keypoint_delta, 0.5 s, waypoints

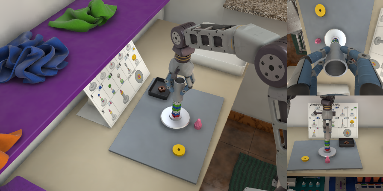R 141 773 817, 0 100 -1, -91 1 42, 24, tips 19 -19 146, 18 21 146, -18 23 146, -18 -21 147. Base. Camera 1821, 0 71 71, 100 1 0

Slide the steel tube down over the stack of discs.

R502507498489501512512501487t499511496i503486496m503483494r503515495 B500500500
